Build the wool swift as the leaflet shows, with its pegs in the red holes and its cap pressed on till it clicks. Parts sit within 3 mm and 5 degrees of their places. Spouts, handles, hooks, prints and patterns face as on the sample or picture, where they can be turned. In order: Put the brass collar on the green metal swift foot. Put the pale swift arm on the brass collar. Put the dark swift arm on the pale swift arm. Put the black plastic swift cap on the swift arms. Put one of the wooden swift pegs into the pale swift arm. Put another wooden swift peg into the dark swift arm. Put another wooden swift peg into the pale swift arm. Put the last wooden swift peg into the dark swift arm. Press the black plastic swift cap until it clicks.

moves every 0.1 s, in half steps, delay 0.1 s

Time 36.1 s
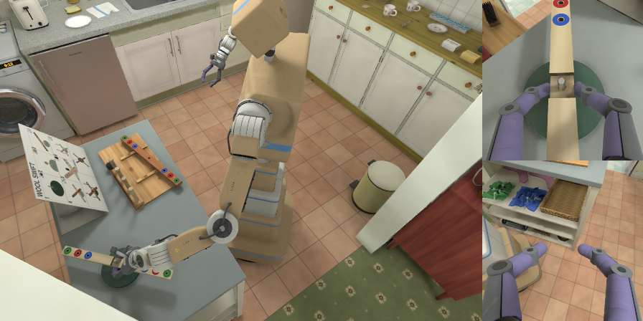C554 R455745565450565442424500565041t500471646i500528647e543690595 L390764326431571514520500598025t500520645i500479646e488697333

hold
Lt500478491i500533484
Lt500492498i500512496
Lt500501500i500499500
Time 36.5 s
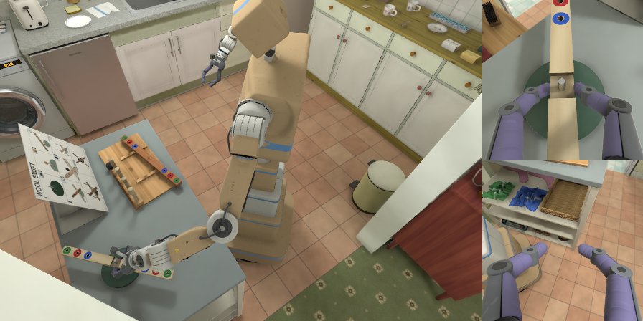C554 R456745565450565442424500565041t500471646i500528647e543690595 L389764326431571513519500598025t500521645i500479646e488697333

Lt500503500i500497500
Lt500505500i500496500
Lt500507500i500494500
hold
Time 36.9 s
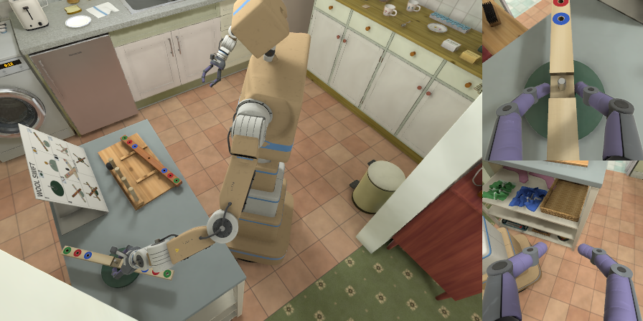C554 R456745565450565442424500565041t500471646i500528647e543690595 L390764325431571513519500598032t500524646i500476646e488697333

Lt500503500
L504496501
L508482500
L516462500502498500500
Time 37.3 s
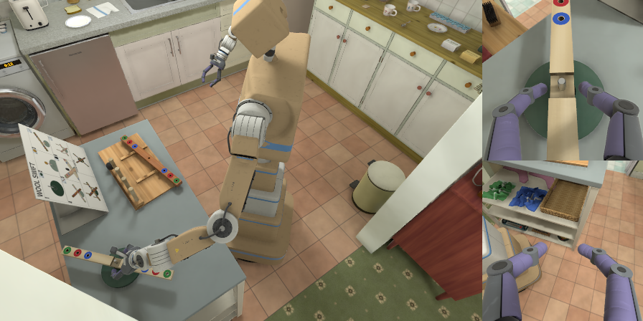C554 R456745565450565442424500565041t500471646i500528647e543690595 L390764326431571513519500598042t500530646i500471646e488697333

L524440502503496505500e545478476
L532428506502494509500
L529430517500494508500
L521444532500494508500
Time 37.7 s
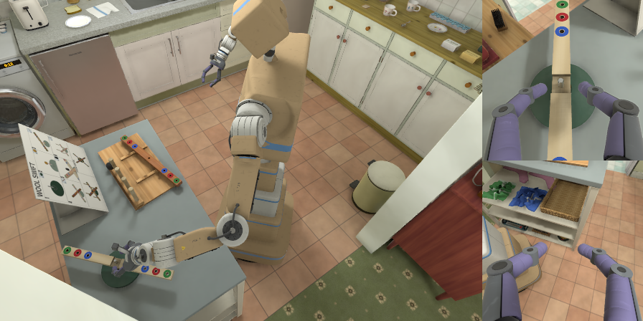C554 R456745565450565442424500565041t500471646i500528647e543690595 L394753326429569512517500599042t500530646i500471646e497694329

L511464548502494509500
L503482564502496507500
L495498581501496506500
L490508594500496508500
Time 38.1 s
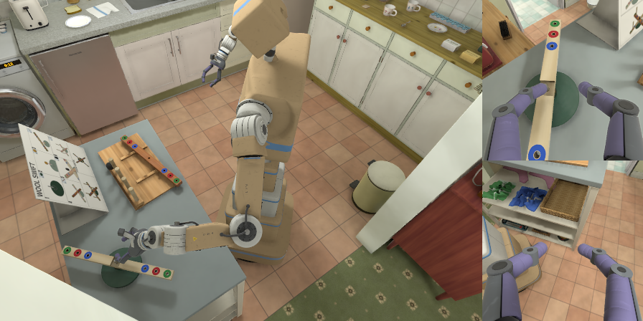C554 R456745565450565442424500565041t500471646i500528647e543690595 L396745335425565509512500599042t500530646i500471646e504697330

L490508594502496507500e495540530
L491504588502498507500
L496498567
L499494545
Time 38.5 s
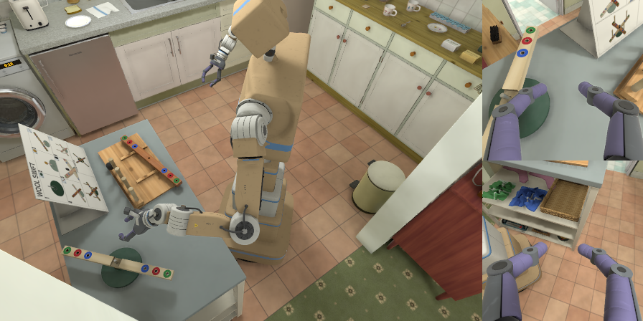C554 R456745565450565442424500565041t500471646i500528647e543690595 L394746355422562507509500600042t500530646i500471646e504706336

L501492523
hold
hold
L502498499
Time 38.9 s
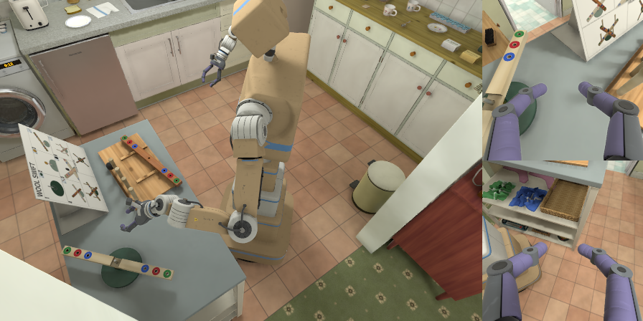C554 R456745565450565442424500565041t500471646i500528647e543690595 L393746361421561508509500600042t500530646i500471646e503708338

hold
hold
L502498499
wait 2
L500498498 B500500501
B500499504
L502498499 B500497509
B500494516
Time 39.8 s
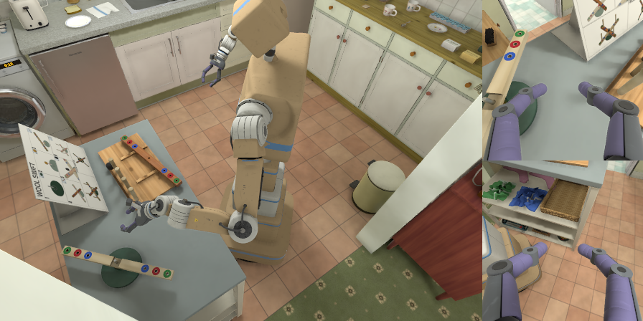C554 R455745565451565442424500565041t500471646i500528647e542690595 L394746360421561507509500600042t500530646i500471646e503708338

B499491523
B499488530
B499486537
B500485542
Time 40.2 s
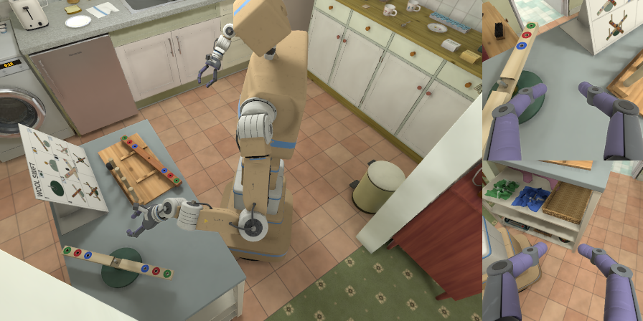C554 R450745564454565439420500561041t500471646i500528647e534690600 L400746356421561503504500600042t500530646i500471646e513708340

B500482549
B500479555
B499477560
B499476564
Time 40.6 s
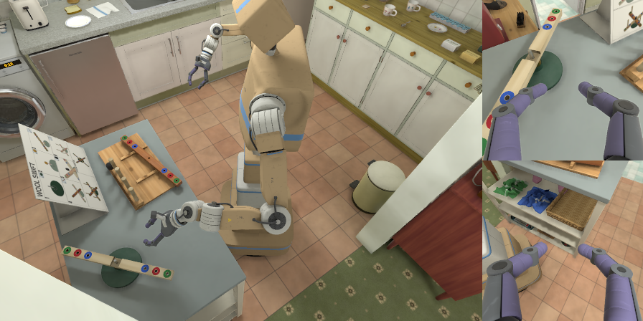C554 R437745559464565433412500548041t500471646i500528647e516690606 L419746346421561491488500599042t500530646i500471646e531708347

B500474569
B500473573
B500472574
B500470580
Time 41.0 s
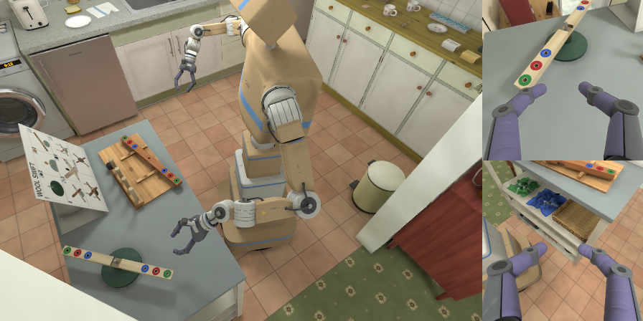C554 R421745550478565427404500529041t500471646i500528647e489690612 L446746337425561476469500595042t500530646i500471646e555708360

B500469583
B500469582
B500468585
B501468587
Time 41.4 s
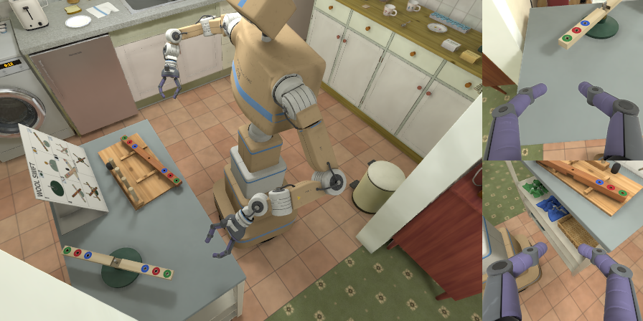C554 R407745536494565424400500508041t500471646i500528647e456690611 L476746334431561460450500586042t500530646i500471646e581708383

B501468587
B500468584
B500468585
B500468585
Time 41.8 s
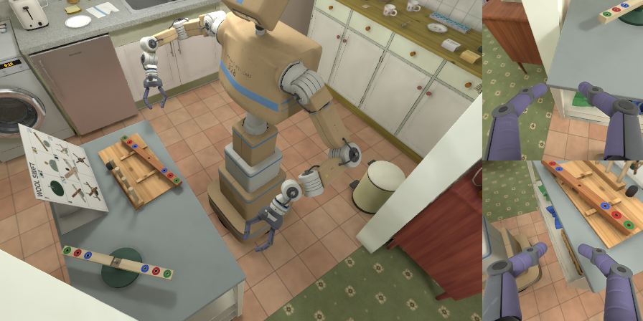C554 R393745517513565425401500483041t500471646i500528647e422690601 L511746339444561444429500571042t500530646i500471646e601708412

B500469583
B500471577
B500472575
B500473572
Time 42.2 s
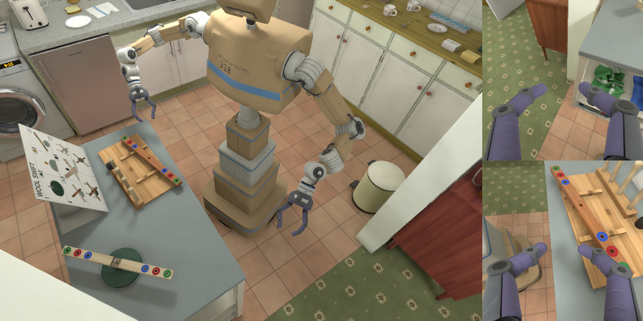C554 R385745492534565431410500456041t500471646i500528647e392690584 L548746354461561431413500549042t500530646i500471646e612708445

B500474568
B500476563
B500478559
B499480554
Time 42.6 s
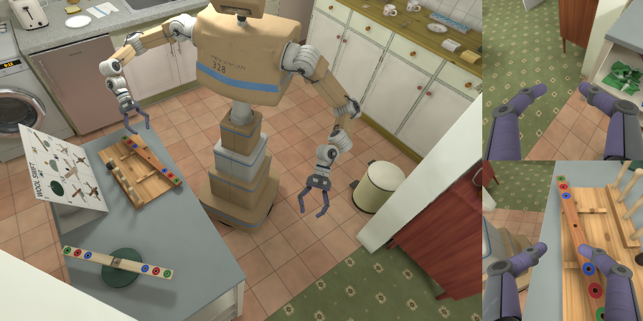C554 R383745474547565440421500439041t500471646i500528647e372690565 L570746371476561424405500530042t500530646i500471646e615708473

B499482549
B500485542
B500486536
B499488530
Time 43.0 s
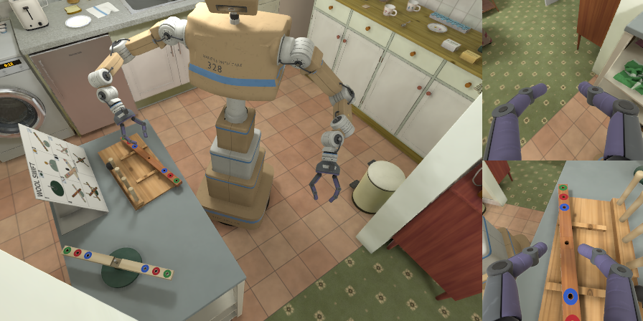C554 R384745461554564446430500429041t500471646i500528647e360690549 L584746385486561422401500517042t500530646i500471646e614708494

B499491524
B500495516
B500497509
hold
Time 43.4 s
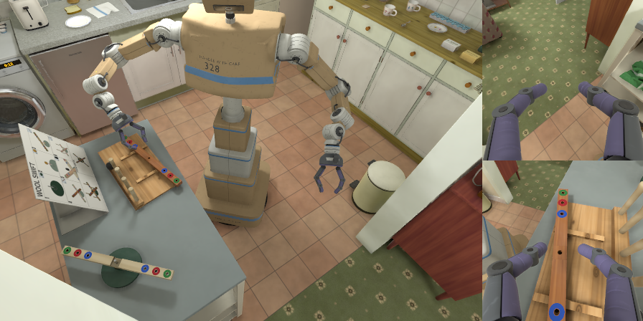C554 R386745453559564451436500423041t500471646i500528647e355690540 L591746394493561421400500508042t500530646i500471646e612708504

hold
hold
R495508511501500502500 Lt500496500i500505500
R489522518503500505500
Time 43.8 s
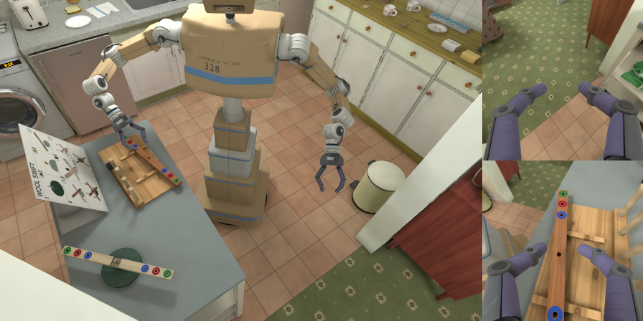C554 R386745453559565452437500423041t500471646i500528647e354690539 L592746395494561421400500507042t500529646i500471646e612708505

R486538523503502505500 Lt500496500
R486546525505504505500 Lt500496500i500505500
R491542520505504505500 Lt500496500i500505500
R498530510 Lt500496500i500505500
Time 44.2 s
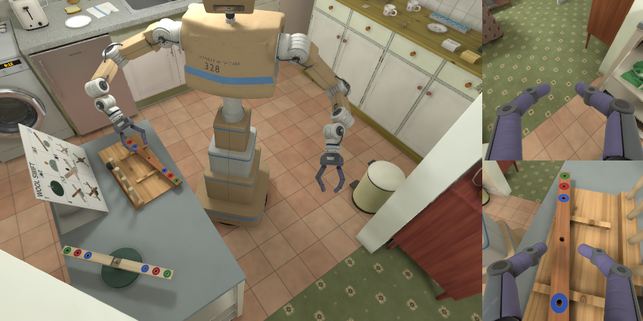C554 R383754457556568453435500424041t500471646i500528647e355691542 L592746395494561421400500508030t500524646i500477646e612708505

R499516504501502502500 Lt500496500i500505500
R500504502 Lt500496500i500505500
Lt500496500i500505500
Lt500496500i500505500
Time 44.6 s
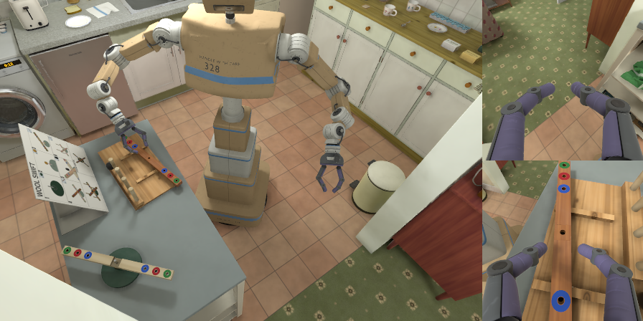C554 R383758458554569453435500424041t500471646i500528647e356692542 L592746395494561421400500508020t500519646i500483646e612708505

Lt500496500i500505500
Lt500496500i500505500
R501496502 Lt500496500i500504500
R501494502 Lt500496500
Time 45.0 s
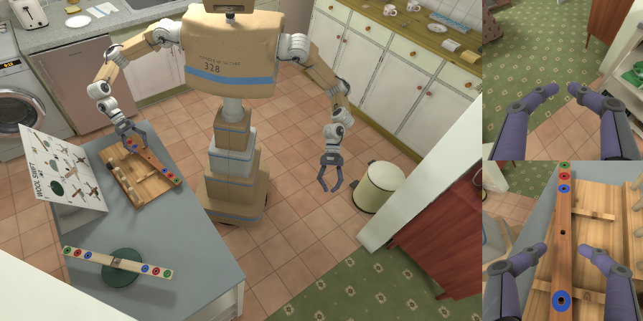C554 R383757458554569453435500424041t500471646i500528647e356692542 L592746395494561421400500508009t500514646i500488647e612708505

Lt500498499i500505498
Lt500491496i500516493
Lt500498499i500505498
Lt500493497i500510495
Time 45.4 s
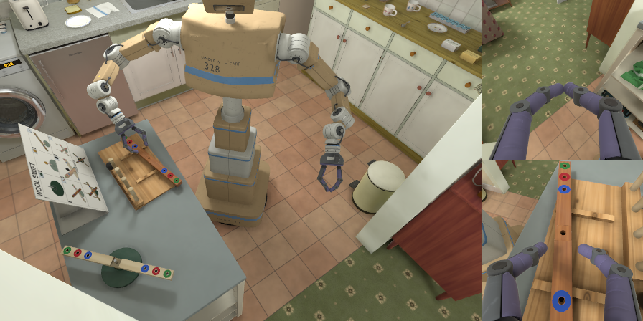C554 R383757458554570453435500424041t500471646i500528647e356692542 L592746395494561421400500507000t500509644i500496644e612708505

R502506500 Lt500500501i500499500
R507522496 Li500499501
R510534492
R510536492500498500500
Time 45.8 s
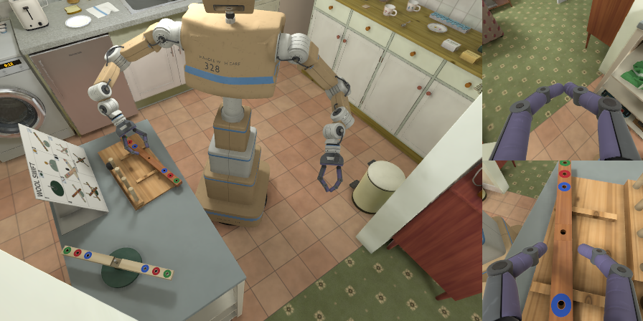C554 R384761457555569453435500424041t500471646i500528647e356693541 L592746395494561421400500507000t500509645i500494645e612708505

R510534494 Lt500501501i500496502
R507530496
R507522498 Li500497501
hold
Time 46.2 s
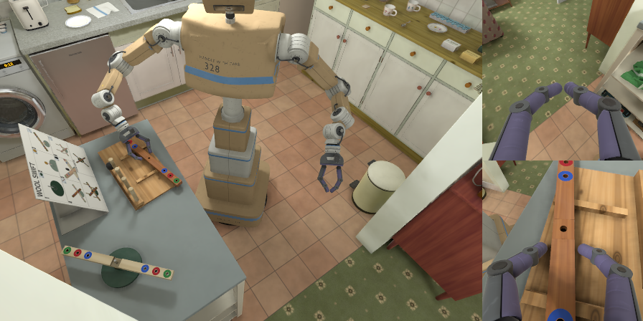C554 R385767456555569454435500424041t500471646i500528647e359698537 L592746395494561421400500507002t500510646i500492647e612708505

hold
hold
Rt500511500i500489500
Rt500503500i500494499
Rt500513497i500480494
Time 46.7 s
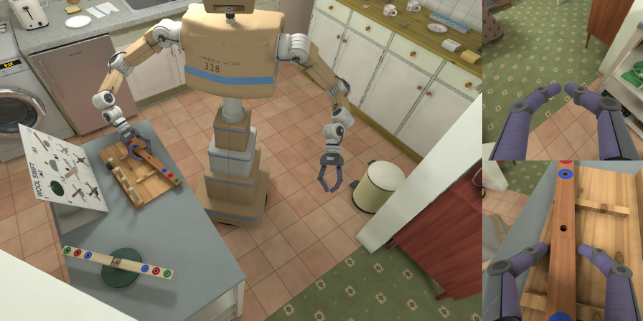C554 R386769455555569454435500424037t500473646i500527647e359699537 L592746395494561421400500508003t500511646i500491647e612708505

Rt500503499i500495499
Rt500515495i500481493
Rt500525489i500467484
Rt500530486i500460478
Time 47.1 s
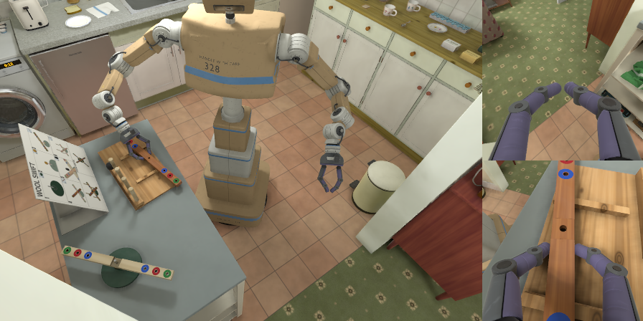C554 R386769455555569454435500424027t500477645i500521646e359699537 L592746395494561421400500507003t500511646i500491647e612708505

hold
R501494502499500498500
R500488502493500494500
R500480502490500489500
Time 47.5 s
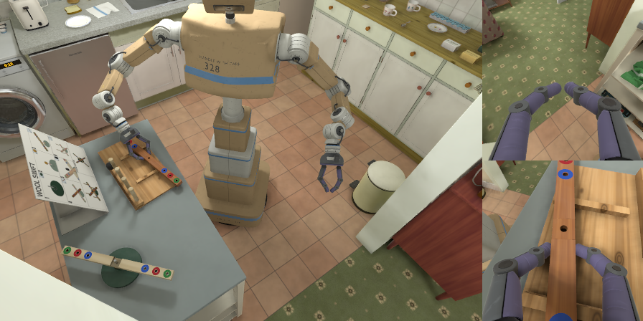C554 R386769455555569453435500424025t500480645i500521646e359699537 L592746395494561421400500507003t500511646i500491647e612708505

R500474502490502489500
R499462498494504492500
R498448489497510497500
R494434472499518498500
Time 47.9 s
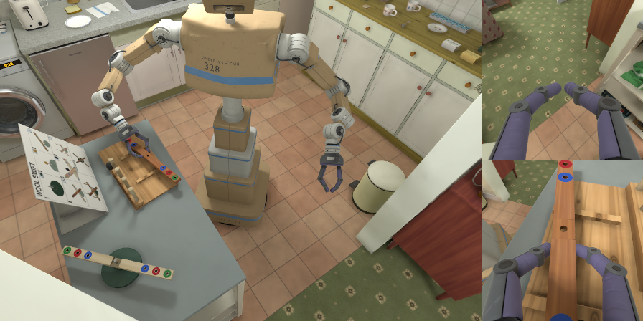C554 R386765455559563449435500424025t500480645i500521646e359698540 L592746395494561421400500508003t500511646i500491647e612708505

R491426453499526498500
R486422437498532500500
R484426432500534500500
R481430427500534500500
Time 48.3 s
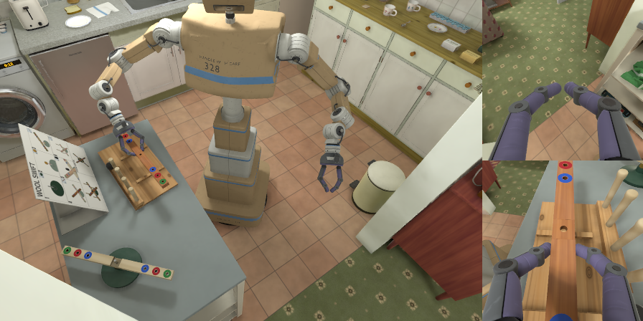C554 R383749445549562438422500438025t500480645i500521646e358696541 L592746395494561421400500507003t500511646i500491647e612708505

R475434424498534500500
R470440421498536500500
R464448421498536500500
R461454423498536500500
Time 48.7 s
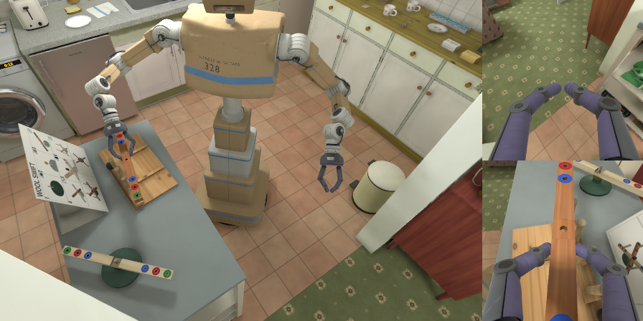C554 R378737430534562429410500456025t500480645i500521646e358697532 L592746395494561421400500507003t500511646i500491647e612708505

R458464428500534500500
R463474442500528500500
R471484460500520502500
R482492479500512502500
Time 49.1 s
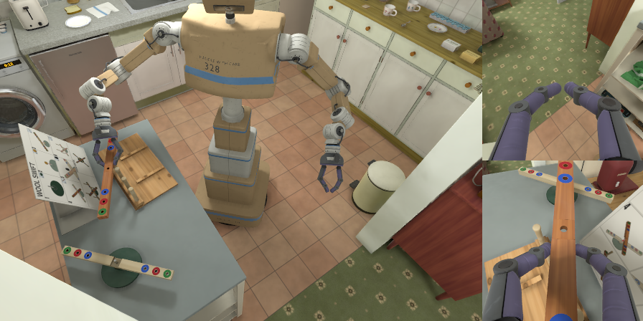C554 R368728412514562423402501482025t500480645i500521646e360697519 L592746395494561421400500507003t500511646i500491647e612708505

R494494492
hold
hold
hold
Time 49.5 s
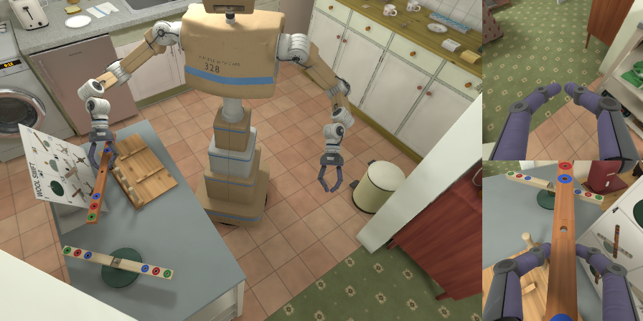C554 R366727409510562422401500488025t500480645i500521646e361697516 L592746395494561421400500507003t500511646i500491647e612708505

R501498504498500500500 B502501500
B506506499
B513513496
B521520494
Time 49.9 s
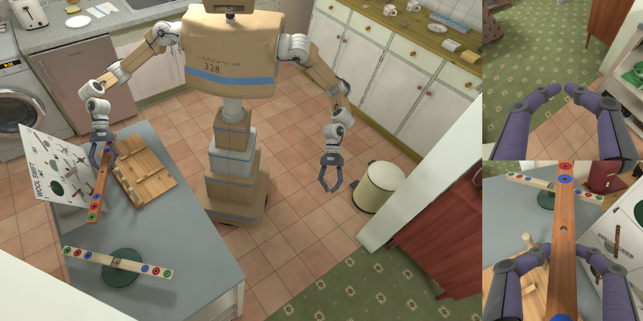C554 R366728408510561422401500488025t500480645i500521646e362697516 L592746394494561421400500508003t500511646i500491647e613708503

B528526493
B533532491
R502496500 B538537489
B543541488
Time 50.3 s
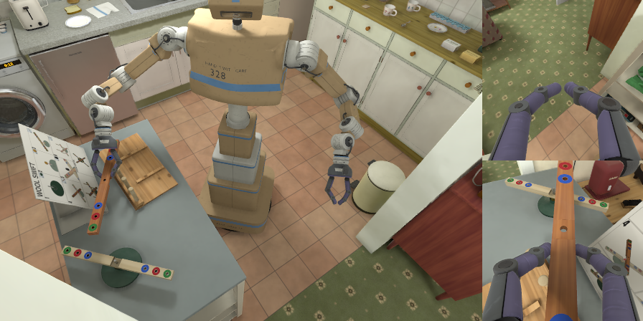C554 R371728399508561422401500490025t500480645i500521646e370698505 L597746381493561421400500509003t500511646i500491647e621708488

B545542488
B547544487
B548545487
B547545487
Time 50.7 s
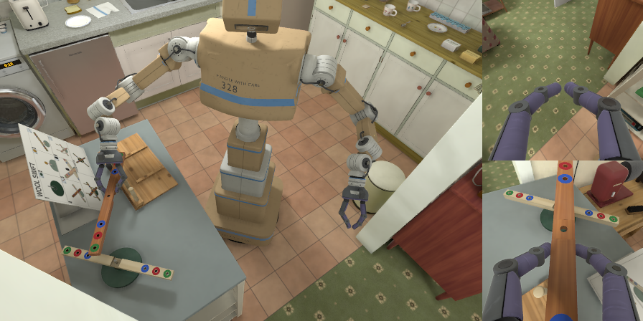C554 R381728380505562421400500494025t500480645i500521646e383697487 L606746352489561422401500513003t500511646i500491647e633708461

B545543488
B541539489
B537535490
B532530491
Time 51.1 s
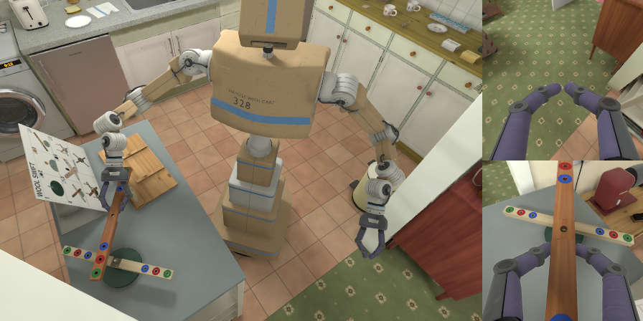C554 R390728361502562421400500497025t500480645i500521646e396697469 L614746325486561422401499517003t500510646i500491647e644708433

B526525493
B520519494
B512512496
hold
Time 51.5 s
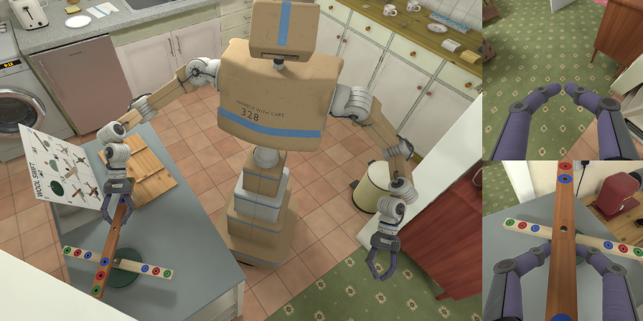C554 R394728351501562421400500499025t500480645i500521646e403697458 L617746310485561422402500519003t500510646i500491647e651708416

hold
hold
hold
hold
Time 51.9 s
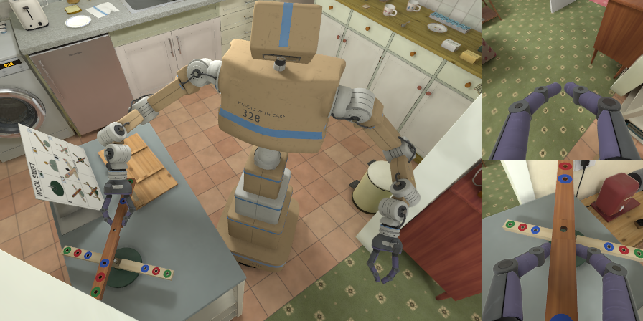C554 R395727350500561421400500500025t500480645i500521646e403697457 L618746308484561422402500520003t500510646i500491647e651708415

hold
hold
hold
hold
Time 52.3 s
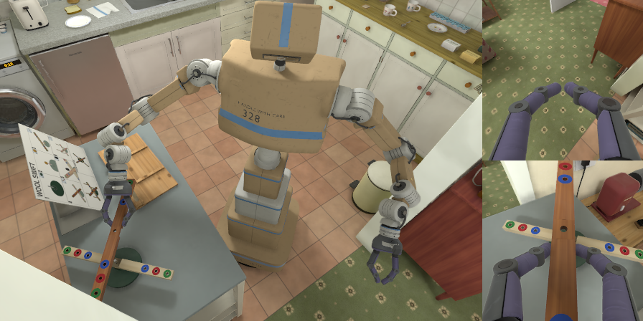C554 R395728349500562421400500500025t500480645i500521646e404697456 L618746307484561422402500519003t500510646i500491647e651708414

hold
R497506487500506500500
R491518469500512500500
R487538454500516500500
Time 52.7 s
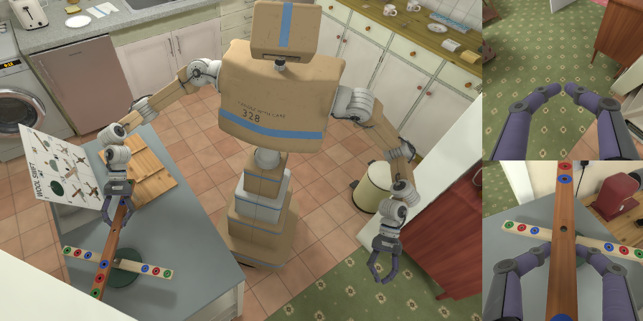C554 R395728349500562421400500500025t500480645i500521646e404698455 L618746308484561422402500519003t500510646i500491647e651708414

R483554444500520502500
R485568451500520502500
R489574462498518500500
R495562480498514500500
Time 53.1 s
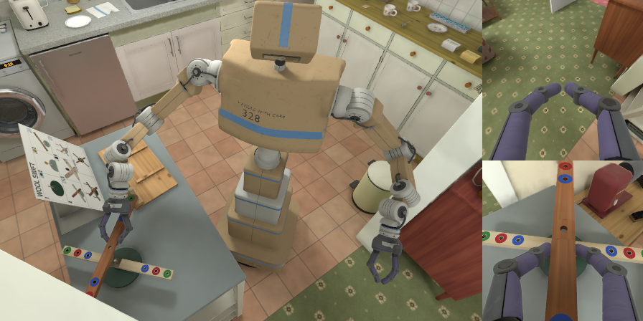C554 R391740337489562422401500514025t500480645i500521646e410703446 L618746308484561422402500519003t500510646i500491647e651708414

R498544493500510502500
R500522502
R501506504
hold
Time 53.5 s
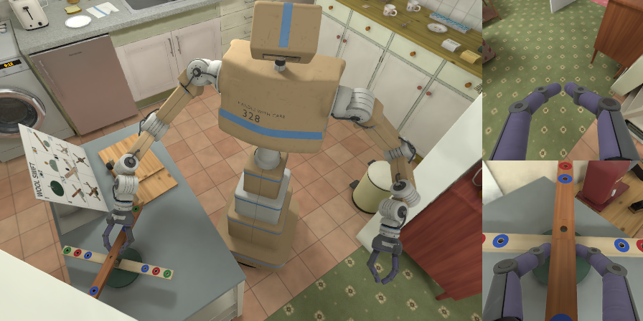C554 R390750334483562423402500521025t500480645i500521646e415706443 L618746308484561422402500519003t500510646i500491647e651708415

hold
R502502500502500499500
R502508499505500497500
R502512499504500499500
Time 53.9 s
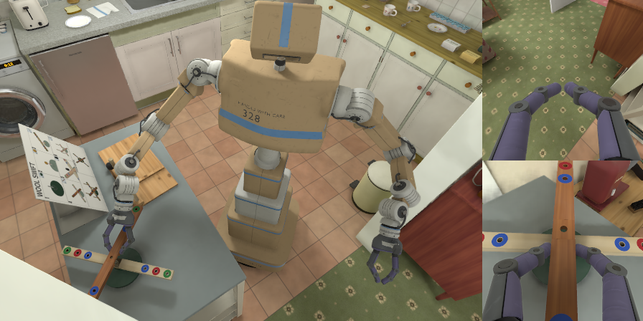C554 R390751334483563424402500521025t500480645i500521646e415706443 L618746308484561422402500519003t500510646i500491647e651708414

R501516502
R499524504
R499530504
R501534502
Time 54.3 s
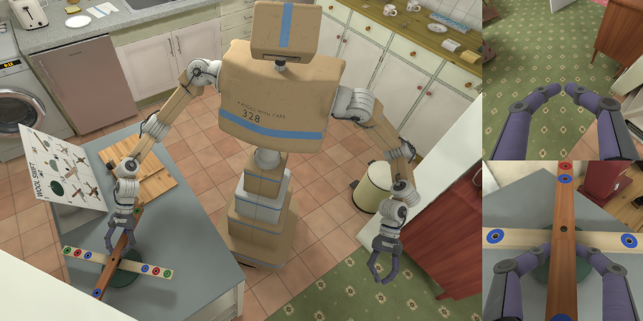C554 R390756333484564425402500521025t500480645i500521646e416707441 L618746308484561422402500519003t500510646i500491647e651708414

R501532502
R500520502
hold
hold
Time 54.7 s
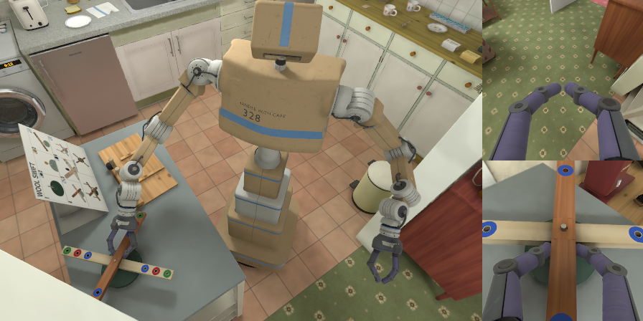C554 R390760333483563424402500521024t500480645i500521646e418708440 L618746308484561422402500520003t500510646i500491647e651708414

hold
R499510504507500498500
R500506502509500498500
R500502502509498498500
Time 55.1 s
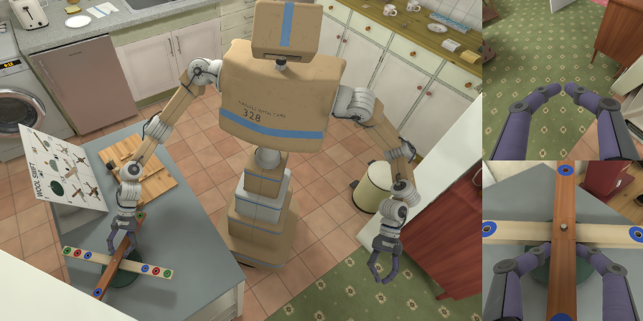C554 R390760333483563424402500521024t500480645i500521646e418707439 L618746308484561422402500520003t500510646i500491647e651708414

R500500502509498498500
R500496502509500496500
R500492502509500498500
R500490502509500498500
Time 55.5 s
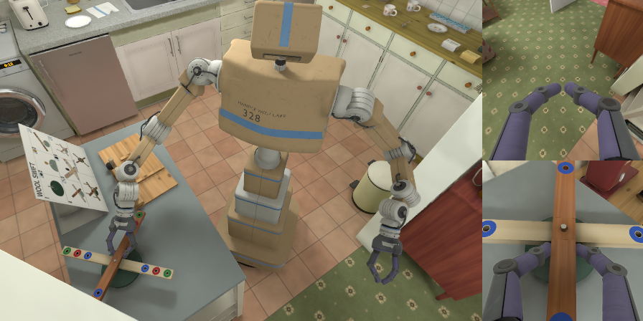C554 R390760333485568428402500521024t500480645i500521646e417705437 L618746308484561422402500519003t500510646i500491647e651708414

R500488500507500498500
hold
hold
R500492502500500500500
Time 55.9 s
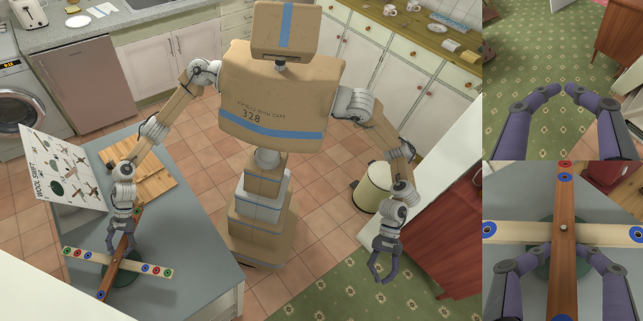C554 R390759333486572432402500521024t500480645i500521646e417703435 L618746308484561422402500519003t500510646i500491647e651708414

hold
hold
R500496502496500501500
R500498502494500501500
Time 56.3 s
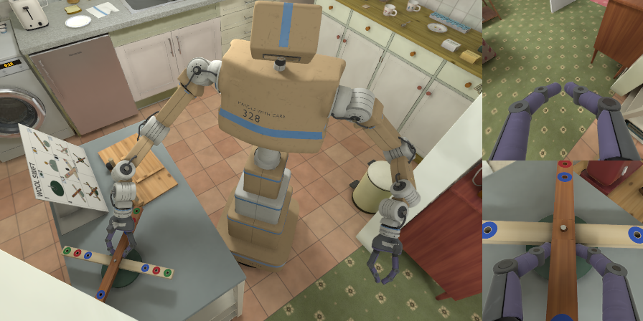C554 R390759333486572432402500521024t500480645i500521646e417703435 L618746308484561422402500519003t500510646i500491647e651708414

R500500502494500501500
R501502502493500502500
R501502504493500502500e496504507
R499504504494500501500
